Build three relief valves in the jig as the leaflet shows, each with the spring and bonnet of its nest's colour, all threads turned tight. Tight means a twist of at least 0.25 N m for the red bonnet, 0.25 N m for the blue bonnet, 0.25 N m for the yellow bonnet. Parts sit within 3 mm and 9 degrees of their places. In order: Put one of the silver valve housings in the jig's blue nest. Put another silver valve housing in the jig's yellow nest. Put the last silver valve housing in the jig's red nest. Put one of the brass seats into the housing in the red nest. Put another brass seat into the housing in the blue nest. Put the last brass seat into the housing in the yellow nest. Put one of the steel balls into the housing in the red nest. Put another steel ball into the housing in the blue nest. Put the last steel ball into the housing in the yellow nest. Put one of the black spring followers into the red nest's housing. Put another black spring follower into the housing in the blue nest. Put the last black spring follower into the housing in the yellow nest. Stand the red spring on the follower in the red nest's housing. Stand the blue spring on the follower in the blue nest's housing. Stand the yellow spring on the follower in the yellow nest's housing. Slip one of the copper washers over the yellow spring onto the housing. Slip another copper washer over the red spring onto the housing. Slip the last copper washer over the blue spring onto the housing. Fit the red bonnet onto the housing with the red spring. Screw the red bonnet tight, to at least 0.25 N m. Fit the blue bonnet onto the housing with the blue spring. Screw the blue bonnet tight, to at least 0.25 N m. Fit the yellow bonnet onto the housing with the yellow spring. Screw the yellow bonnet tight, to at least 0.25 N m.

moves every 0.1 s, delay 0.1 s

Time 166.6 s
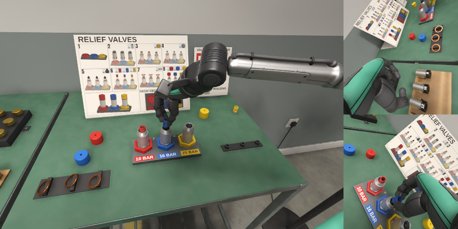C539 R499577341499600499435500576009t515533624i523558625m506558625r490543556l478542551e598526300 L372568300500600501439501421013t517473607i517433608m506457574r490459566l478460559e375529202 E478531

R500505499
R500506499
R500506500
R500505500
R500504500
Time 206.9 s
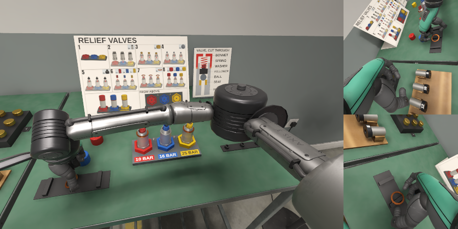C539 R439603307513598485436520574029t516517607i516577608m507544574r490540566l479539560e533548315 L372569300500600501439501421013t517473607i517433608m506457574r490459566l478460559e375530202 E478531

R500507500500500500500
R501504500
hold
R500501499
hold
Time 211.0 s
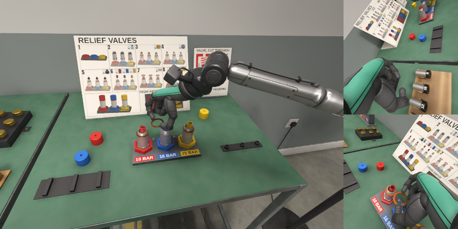C539 R494579338476594476434502575019t517523607i517569608m507544567r490541560l479541555e600542299 L372569300500600501439501421013t517473607i517433608m506457574r490459566l478460559e375530202 E478531

R510509505498501504500
hold
R500500500
hold
hold
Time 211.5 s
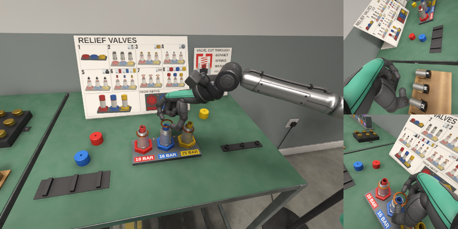C539 R499583341470592474435500576019t517523607i517569608m507544567r490541560l479541555e604542295 L372569300500600501439501421013t517473607i517433608m506457574r490459566l478460559e375529202 E478531

hold
R500500499
hold
R500500499
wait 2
R499501499504500498500
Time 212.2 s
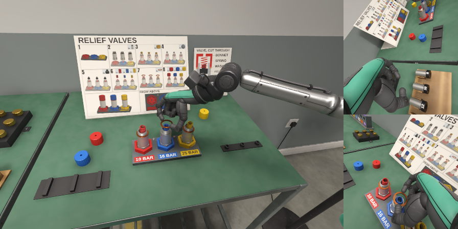C539 R499583341470592474435500576019t517523607i517569608m507544567r490541560l479541555e604542295 L372569300500600501439501421013t517473607i517433608m506457574r490459566l478460559e375529202 E478531

R499502499508500497500
R499502499510501496500
R499503499510501495500
R499505498510500493500t499501499m500500501
R498506498509500492500
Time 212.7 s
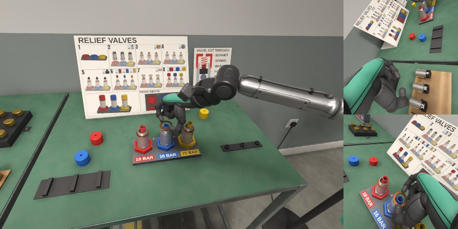C539 R499585341477597489435493576019t517523607i517569608m507544567r490541560l479541555e604542295 L372569300500600501439501421013t517473607i517433608m506457574r490459566l478460559e375529202 E478531

R499505499505500494500
R500504500502500498500
hold
R502501501
R502501502499500501500
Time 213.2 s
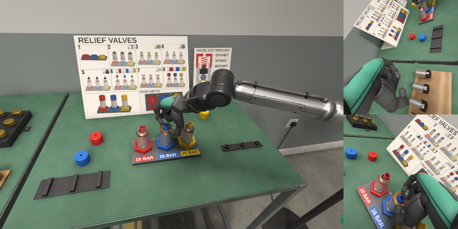C539 R499587341483598495435493575019t517522607i517569608m507544568r490541560l479541555e603543296 L372569300500600501439501421013t517473607i517433608m506457574r490459566l478460559e375530202 E478531

R501502501498500501500
R500502501498500502500
R500502500498500503500
R501502500497500504500
R501502500497500504500
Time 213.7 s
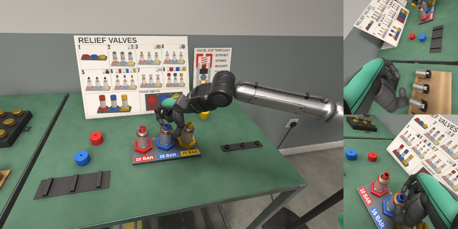C539 R499588341480598492435493576019t517522607i517569608m507544568r490541560l479541555e603543295 L372569300500600501439501421013t517473607i517433608m506457574r490459566l478460559e375530202 E478531

R500501500498500502500
R500500500
hold
hold
R500500499i500498499
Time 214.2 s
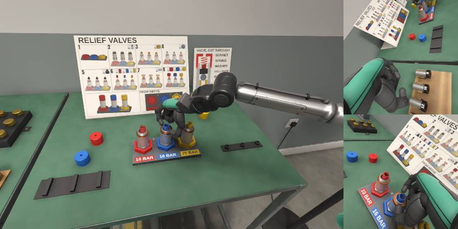C539 R499589341477597489435493576019t517522607i517569608m507544568r490541560l479541555e604543294 L372569300500600501439501421013t517473607i517433608m506457574r490459566l478460559e375530202 E478531

R500501499t499500500i500499500
Rt500499500i500501500
Rt500498500i500502500
Rt500497500i500503500
Rt499494500i499507499m500500502r500500502l500500502
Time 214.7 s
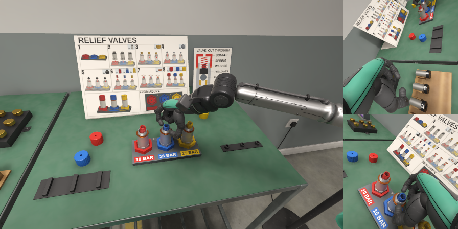C539 R499589341477597489435493576021t517521607i517570608m507544568r490541560l479541555e604544294 L372569300500600501439501421013t517473607i517433608m506457574r490459566l478460559e375530202 E478531

Rt499497500m500500504l500498503
Rm500500504
Ri500501500m500500503r500500502l500499503
Rm500500502
R500498500r500500502
R500490500r500500502
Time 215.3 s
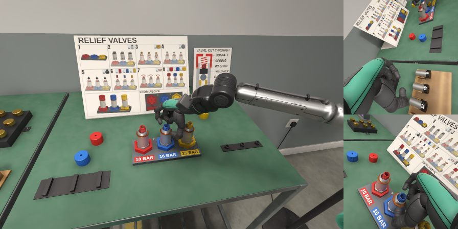C539 R499589341477597489435493576028t516517607i516576607m507544573r490541563l478539559e604544294 L372569300500600501439501421013t517473607i517433608m506457574r490459566l478460559e375529202 E478531

R500481500
R500477500r500499501
R501479500r500499501
R500487500m500500501
R500495500
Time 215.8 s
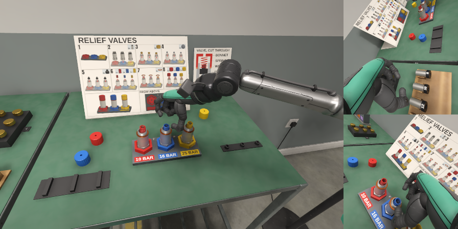C539 R499580341477597490435493576028t516517607i516576607m507544574r490540566l478539559e604542295 L372569300500600501439501421013t517473607i517433608m506457574r490459566l478460559e375529202 E478531

hold
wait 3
Rt501498504i500503506m499500504
Rt502491512i501512514m499505522
Rt502481516i503522516m498528544
Rt498477511i506522509m498554543
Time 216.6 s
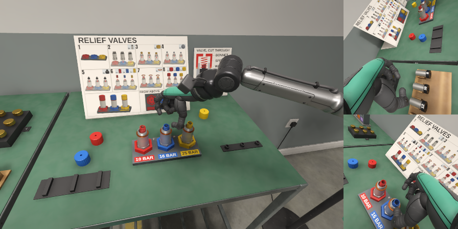C539 R499579341477597489435493576033t517514613i516582615m506544583r490540566l478539559e604542295 L372569300500600501439501421013t517473607i517433608m506457574r490459566l478460559e375529202 E478531

Rt499482504i506514502m499553525
Rt499489500i505506500m503535506
Rt499495499m503515500
hold
R499498500500499500500t499504501i500494501m501498499
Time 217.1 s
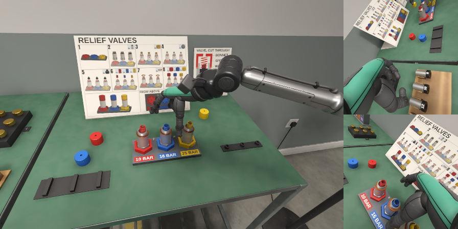C539 R499579341477597489435493576096t516488623i524606624m506605626r490540566l478539559e604542295 L372569300500600501439501421013t517473607i517433608m506457574r490459566l478460559e375529202 E478531

R492492500501493499500t500509501i500488501m500491499
R482485501502486497500t500514501i500486501m500489500e483497517
R471486502502483496500t500513500i500488500m500488500
R463492502502483496500t500511500i500489500m500488500
R457497502503483497500t500506500i500496500m500488500
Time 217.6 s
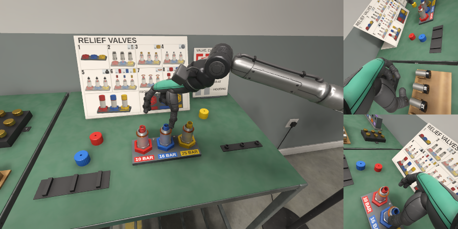C539 R492574342483598488423494563075t515502624i524590626m507594625r490540566l478539559e597541301 L372569300500600501439501421013t517473607i517433608m506457574r490459566l478460559e375530202 E478531

R454500501503483498500t500507500i500496500m500495500
R453504501503483498500i500497500m500495500
R454508501504483498500t500504500i500498500m500499500r500500499
R455511502504483498500t500501500i500499500m500498500r499500500e454502514
R456514502504484498500t500502500i500499500m500499500
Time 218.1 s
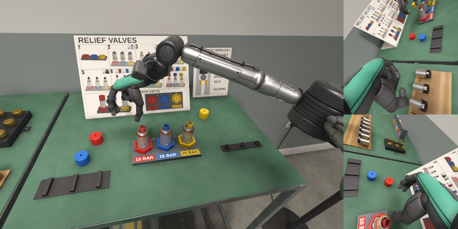C539 R468576343492599489406496535056t515512624i524582626m506583625r491540566l478539559e572544314 L372569300500600501439501421013t517473607i517433608m506457574r490459566l478460559e375529202 E478531

R458517501504484499500t500506500i500496500m500496500r500501498l501500498
R462521501504483499500t499500500i500499500m500499500r500500501l501500500
R470524501505483499500t500498500r500500501
R477525500505484499500t500497500
R486523500505484500500l500500501
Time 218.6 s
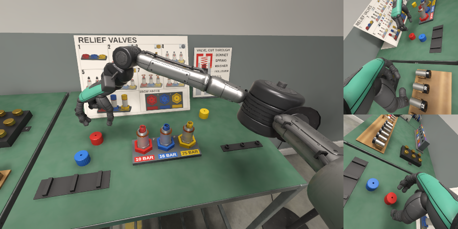C539 R447586344499600494400499503052t515514624i524580626m506581625r490540566l479539559e548547317 L372569300500600501439501421013t517473607i517433608m506457574r490459566l478460559e375529202 E478531

R493520500504484500500
R497512500502490501500
hold
R501500500501500500500
hold
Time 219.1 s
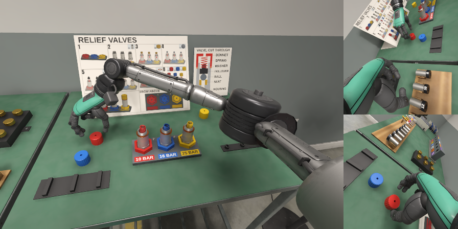C539 R442595344499600500402499481053t515512624i524581626m506581625r490540566l479539560e540551315 L372569300500600501439501421013t517473607i517433608m506457574r490459566l478460559e375529202 E478531

hold
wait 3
R501499501
hold
hold
hold
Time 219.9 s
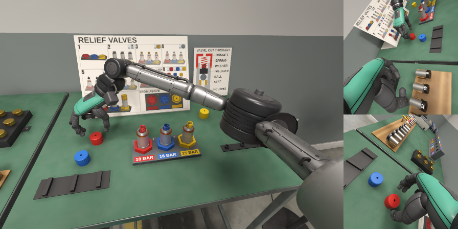C539 R443594345500600500402500482053t515512624i524581626m506581625r490540566l479539560e540551316 L372569300500600501439501421013t517473607i517433608m506457574r490459566l478460559e375529202 E478531

R501503499
R501508499499500499500
R501515500
R500519500500500500500
R500514500e501503499
R500507499
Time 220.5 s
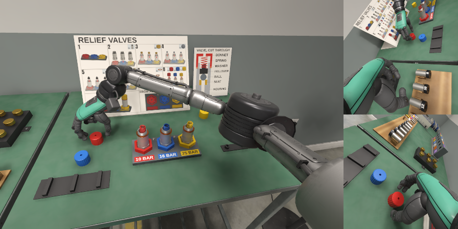C539 R443600345501600500402500482053t515512624i524581626m506581625r490540566l479539560e540554315 L372569300500600501439501421013t517473607i517433608m506457574r490459566l478460559e375529202 E478531

hold
hold
hold
R500500500t500503500i500497500m500497500
Rt500505500i500495500m500495500
R500500500t500505500i500495500m500495500
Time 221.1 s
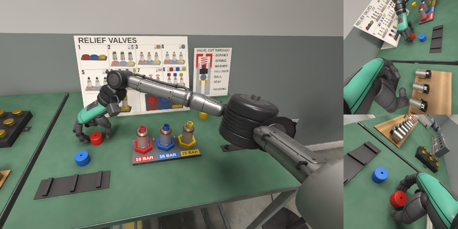C539 R443602344500600500402500482052t515513624i524580626m506580625r490540566l479539560e540554315 L372569300500600501439501421013t517473607i517433608m506457574r490459566l478460559e375530202 E478531

Rt500504500i500494500m500495500
Rt500504500i500494500m500495500
Rt500504500i500494500m500495500
Rt500504500i500494500m500495500
Rt500504500i500494500m500495500
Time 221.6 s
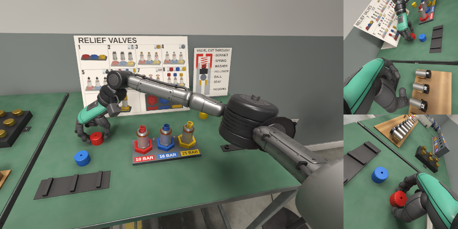C539 R443603345500600500402500482037t515520624i524571626m506572625r490540566l479539560e540554315 L372569300500600501439501421013t517473607i517433608m506457574r490459566l478460559e375530202 E478531

Rt500499500i500496500m500495500
Rt500505499i499497499m500498499l500500499
Rt501514497i499495498m500496498r500500497l500500498
Rt502522495i499492497m500493497l501500497
Rt502521495i499491497r500500497
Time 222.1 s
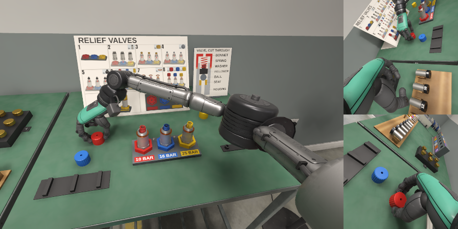C539 R443603345500600500402500482032t515521624i524567625m506569625r490540565l479539559e540554315 L372569300500600501439501421013t517473607i517433608m506457574r490459566l478460559e375530202 E478531

Rt502521495i499489497m499490497r500500497l501501497
R501498500500499500500r500500497
R506488499500493500500r500500497l500500498
R513476497500486500500r500500497l500500498
R523469496500483500500
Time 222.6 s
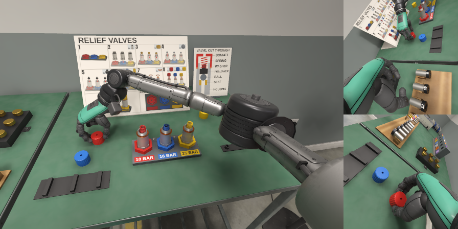C539 R444601344500600500403500477030t515523624i525567625m506568625r490540561l479540555e540553315 L372569300500600501439501421013t517473607i517433608m506457574r490459566l478460559e375529202 E478531

R530467495500483500500r500501497l500501498
R535466494500483500500
R538467493500482500500
R540469493499482499500r500501499l500501499e523487502
R541471493499483499500
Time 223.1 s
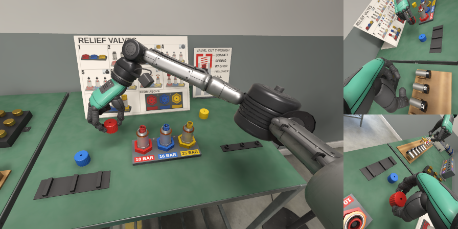C539 R460583341500600501415500448030t515523624i525567625m506568625r490541557l478541552e550548317 L372569300500600501439501421013t517473607i517433608m506457574r490459566l478460559e375530202 E478531

R540477493499483499500
R536483493499482499500r499502499
R528495495500482499500
R520505497500484500500
R511506498499490500500
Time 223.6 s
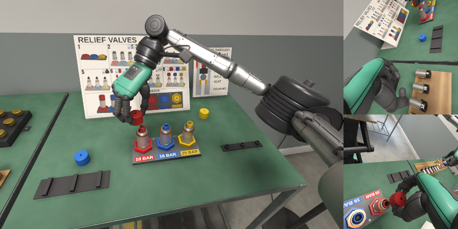C539 R479573338500600501436500423030t515523624i525567625m506568625r490543556l478542551e559545317 L372568300500600501439501421013t517473607i517433608m506457574r490459566l478460559e375529202 E478531

hold
hold
R500502500500500499500
R500506501500500498500
R500512501
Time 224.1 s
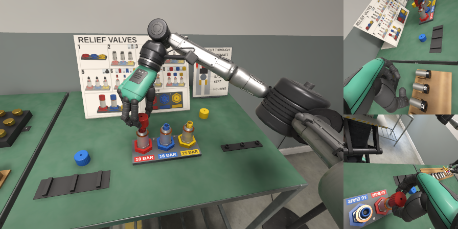C539 R482575337500600500443500418030t515523624i525567625m506568625r490543556l478542551e560545317 L372568300500600501439501421013t517473607i517433608m506457574r490459566l478460559e375529202 E478531

R499516500
R500514499
R500508499
R500503500
hold
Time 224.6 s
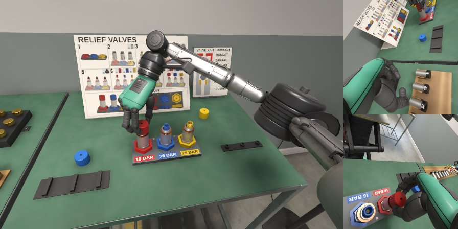C539 R482581337501600500443501418030t515523624i525567625m506568625r490543556l478542551e559548316 L372568300500600501439501421013t517473607i517433608m506457574r490459566l478460559e375529202 E478531

hold
R501501500500521500500e522499496
R501501501500543500500
R503500501500552500500
R502501500500553500500
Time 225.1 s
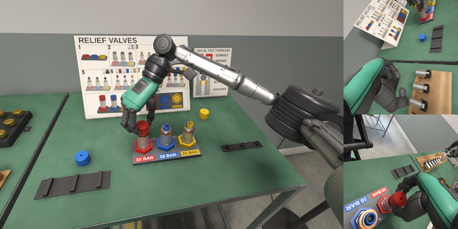C539 R482582338502600500421501439029t515523624i525567625m506568625r490543556l478542551e568548315 L372569300500600501439501421013t517473607i517433608m506457574r490459566l478460559e375530202 E478531

R501501500500552500500e537493487
R501501500500552500500
R501501500501553500500
R501501499501553500500
R501501499500552501500
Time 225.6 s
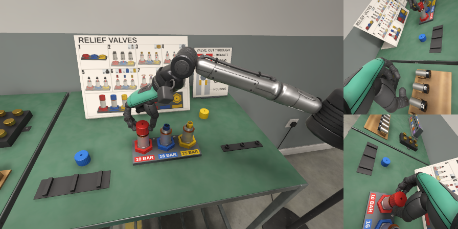C539 R482582338501600499405502531029t514523624i525567625m506568625r490543556l478542551e584545309 L372569300500600501439501421013t517473607i517433608m506457574r490459566l478460559e375529202 E478531

R501501500500553500500i497488498m501491497
R501501500500553500500e473499512
R500501500500553500500
R501500500500553499500
R501501499500553498500e452495513
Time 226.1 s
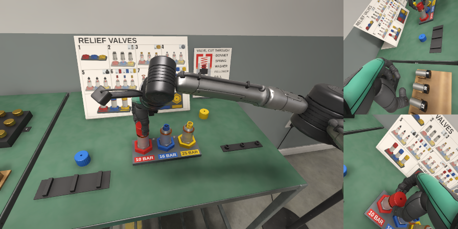C539 R482582338498600498472501596029t514523624i524567626m507568625r489543556l478542551e575545313 L372569300500600501439501421013t517473607i517433608m506457574r490459566l478460559e375530202 E478531

R500501498500552498500e453478511
R500501499500548499500e457470507
R501500499500531499500e473479503
R501500499
hold
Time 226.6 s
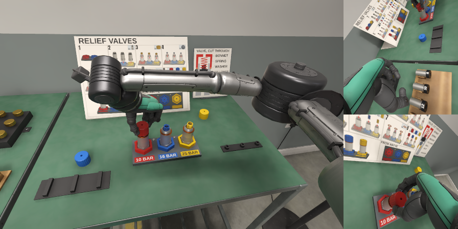C539 R482582338498600500553501584030t514523624i524567626m507568625r489543556l478542551e554537318 L372569300500600501439501421013t517473607i517433608m506457574r490459566l478460559e375530202 E478531

hold
Rt503515496i498491497m500493497
Rt501505499i499497499m500498499e500494500
Rt500499500i500501500m500501500
R500499500500497500500i500501500m500501500
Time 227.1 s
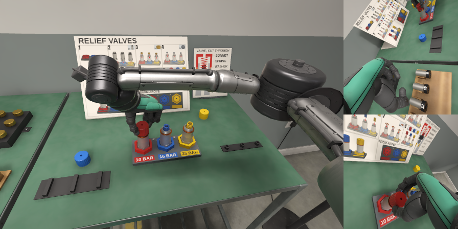C539 R482582338499600500555501584030t515522624i524568626m507569625r489543556l478542551e553535318 L372569300500600501439501421013t517473607i517433608m506457574r490459566l478460559e375530202 E478531

R500499499500478500500t500499500i500502500m500502500e518481498
R501500499500458500500t500498500i500502500m500502500e538477495
R502499499499448500500t500495500i499506500m500505500r500499501l500499501
R502499499499446500500t500496500i499507499m500504500r500499502l500498504
R501499500500446501500t500499500r500498506l500499503
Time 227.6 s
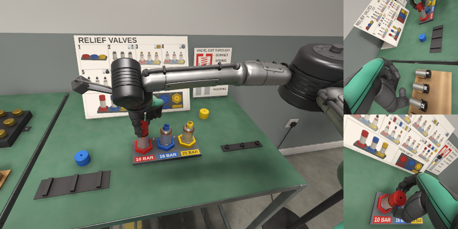C539 R482582337499600499505501600038t515519624i524573626m507572625r490543556l478541552e566529316 L372569300500600501439501421013t517473607i517433608m506457574r490459566l478460559e375529202 E478531

R500499501500446501500t500501500i500501499r500499504l501498503
R500499501500448501500i500498500l501499504
R500500501500450501500t500501500r501498503l501499504
R500499502500452501500l500501503
R500499502500454501500r500499503l501500502e502504499
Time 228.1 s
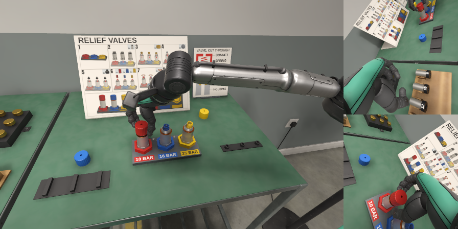C539 R482582337501600498420502560042t515518624i524576625m507575625r490540562l478539558e585533309 L372569300500600501439501421013t517473607i517433608m506457574r490459566l478460559e375529202 E478531

R500499502500454501500
R500500501499452501500
R499500501499450501500r500501501
R499499501500448501500r500501501
R499499500500447500500e457504514
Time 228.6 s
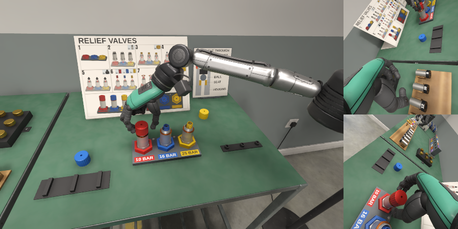C539 R482582338501600499403501475042t515518624i524575625m507575625r490539565l479539560e579538312 L372569300500600501439501421013t517473607i517433608m506457574r490459566l478460559e375530202 E478531

R499500499500446500500e451496513
R499500500500446500500
R499500500500446500500e447496506
R500500500500452500500
R500499500501473499500
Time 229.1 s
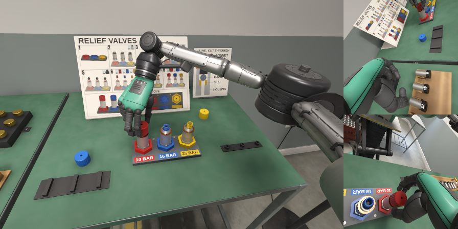C539 R482582338500600499469499405042t515518624i524575625m507575625r490540566l479539560e553538318 L372569300500600501439501421013t517473607i517433608m506457574r490459566l478460559e375529202 E478531

hold
R501500500501499499500
R501500500
Rt500504500i500496500m500496500
R500501500t500505500i500495500m500495500
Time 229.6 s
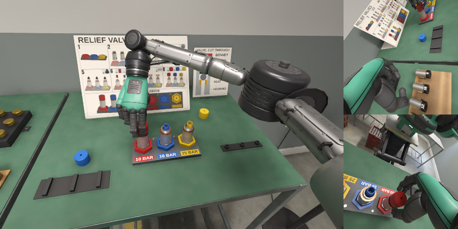C539 R482582338500600500493500400042t515518624i524575625m507575625r490540566l479539560e547537318 L372568300500600501439501421013t517473607i517433608m506457574r490459566l478460559e375529202 E478531

R501501501t500505500i500495500m500495500
Rt500504500i500495500m500495500
Rt500501500i500499500m500499500
Rt501510498i499496499m500496498r500500499l500501498
R500500500500506500500t502518495i499493498m499493497r500500497l500500497
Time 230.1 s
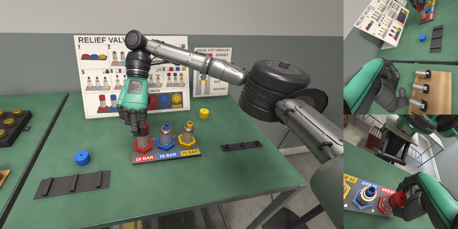C539 R482582338501600500493500400033t515522625i524570626m507570626r490540566l479539560e547537318 L372569300500600501439501421013t517473607i517433608m506457574r490459566l478460559e375529202 E478531

R500500500500525500500t502522494i499490498m499490497l501500497
R501500500500542500500t502520495r500500497l501500497e540501499
R502500500500549500500i498488497m500489496r500500497
R501500500501550500500t502520495r500500497l500500498
R501500500501550500500r500500497l500500498e547496489
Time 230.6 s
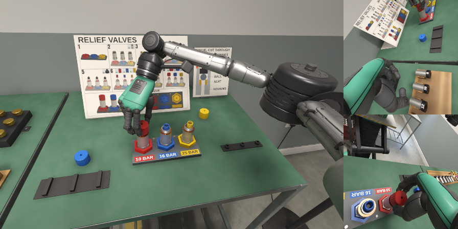C539 R482582338502600500444501417030t515525624i524570626m506570625r490540562l479539555e561538317 L372568300500600501439501421013t517473607i517433608m506457574r490459566l478460559e375529202 E478531

R501500500500551501500
R501500500500551501500t502520494m500489497r500501498l500501498
R502500500501550500500e530488487
R501500500501548500500
R501501500501546501500r499501498l500501499
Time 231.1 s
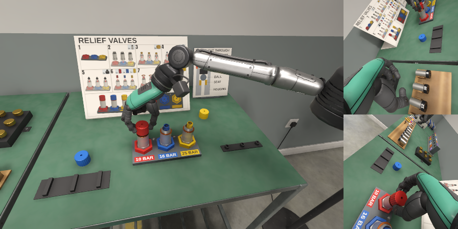C539 R482582338502600499400502497030t515525624i524570625m506570625r490540558l479540553e582534311 L372569300500600501439501421013t517473607i517433608m506457574r490459566l478460559e375530202 E478531

R501501500501546500500
R501500499500546500500
R501500499500547500500r500502499l500501499e486491506
R500500500501549500500
R500500500501551500500
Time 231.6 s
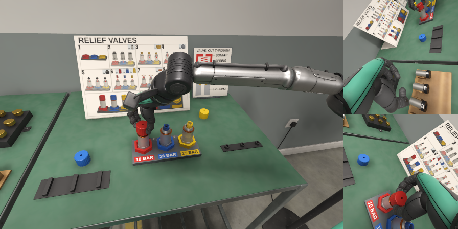C539 R482582338500600498433501574030t515525624i524570625m506570625r490542556l478541551e584530310 L372569300500600501439501421013t517473607i517433608m506457574r490459566l478460559e375530202 E478531

R500500499500551500500e459492514
R499500500500550500500
R499500500500549499500
R500500499500533499500
R500500499500513500500
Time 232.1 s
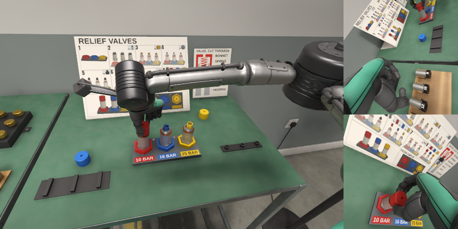C539 R482583338499600500520501598030t515525624i524569625m506570625r490543556l478542551e562528317 L372569300500600501439501421013t517473607i517433608m506457574r490459566l478460559e375530202 E478531

R501500500500503500500
hold
hold
R500499500t502517496i499491498m500492497
Rt501506499i500497499m500497499
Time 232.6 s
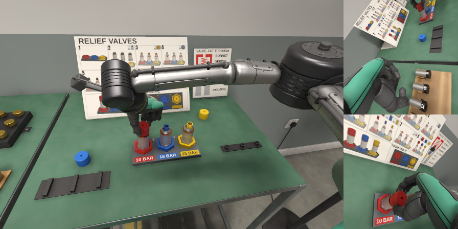C539 R482583338499600500531500595030t515525624i524569625m506569625r490543556l478542551e559528317 L372569300500600501439501421013t517473607i517433608m506457574r490459566l478460559e375530202 E478531

Rt500499500i500501500m500501500
R500499500500496500500t500499500m500501500
R500499500500479500500t500499500i499502500m500502500e519496497
R500499499500461500500t500498500i500502500m500502500
R501500499500452500500t500497500i500504500m500504500
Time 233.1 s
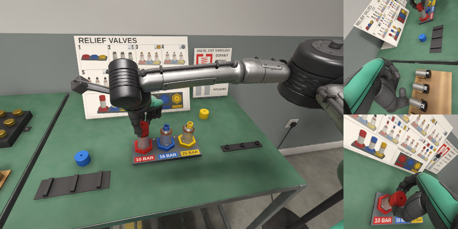C539 R482582337500600499511501599035t515522624i524572625m506572626r490543556l478542551e563527316 L372569300500600501439501421013t517473607i517433608m506457574r490459566l478460559e375529202 E478531

R501499500500449500500t499497500i500502500m500503500e544505487
R501500500499449500500t500498500i500501500r500499502l500499501
R500500500499450500500r500498506l501498505e531505487
R500500501500451501500r500499505l500499504
R500499501500453501500r500499503l501498504
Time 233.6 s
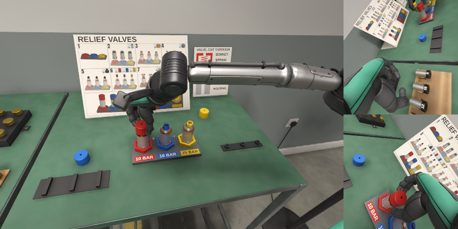C539 R482582337502600499426502568041t515519624i524574625m506575626r490541560l478540554e582529310 L372568300500600501439501421013t517473607i517433608m506457574r490459566l478460559e375530202 E478531

R500500501499454501500r500500502l501498503
R500499501499454501500r500500502l501499503
R500499501499453501500r500500502e486509507
R499500501499451501500r500500502l500500502
R499500500499450501500r500500502
